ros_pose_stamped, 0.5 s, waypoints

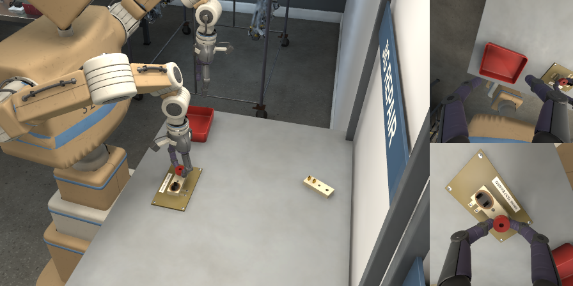R 356 -53 863, -1 0 -100, -79 62 0, 23, tips 0 -20 145, 0 19 146. L 328 213 990, -10 -5 -99, 50 -87 0, 80, tips 0 52 146, 0 -44 147. Base. Camera 724 -867 1699, -24 73 -64, 95 31 0
right_pose: {position: {x: 0.3556, y: -0.0533, z: 0.8630}, orientation: {x: 0.438, y: -0.899, z: 0.000, w: 0.003}}
right_gripper: {position: 0.0226}
right_thumb: {thumb_x: 0.0000, thumb_y: -0.0198, thumb_z: 0.1454}
right_index: {index_x: 0.0000, index_y: 0.0194, index_z: 0.1455}
left_pose: {position: {x: 0.3277, y: 0.2128, z: 0.9903}, orientation: {x: 0.965, y: 0.257, z: -0.056, w: 0.013}}
left_gripper: {position: 0.0798}
left_thumb: {thumb_x: 0.0000, thumb_y: 0.0520, thumb_z: 0.1465}
left_index: {index_x: 0.0000, index_y: -0.0444, index_z: 0.1469}
base: {forward: 0.0000, left: 0.0000, turn_left: 0.000}

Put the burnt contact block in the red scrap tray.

right_pose: {position: {x: 0.3553, y: -0.0540, z: 0.8640}, orientation: {x: 0.842, y: -0.539, z: -0.003, w: 0.003}}
right_gripper: {position: 0.0078}
right_thumb: {thumb_x: 0.0000, thumb_y: 0.0004, thumb_z: 0.1373}
right_index: {index_x: 0.0000, index_y: -0.0083, index_z: 0.1328}
left_pose: {position: {x: 0.3363, y: 0.1846, z: 0.9743}, orientation: {x: 0.895, y: 0.436, z: -0.087, w: 0.042}}
left_gripper: {position: 0.0538}
left_thumb: {thumb_x: 0.0000, thumb_y: 0.0366, thumb_z: 0.1464}
left_index: {index_x: 0.0000, index_y: -0.0330, index_z: 0.1469}
